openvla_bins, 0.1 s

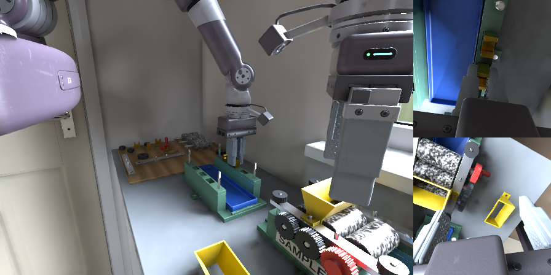R 146 30 221, 0 96 29, -44 26 -86, 94. L 79 62 573, -1 96 29, 88 -13 45, 13. Base. Camera 304, 0 -96 -28

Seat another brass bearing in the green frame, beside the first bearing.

128 128 128 128 128 128 255 128 131 129 128 128 128 0 128 128 128
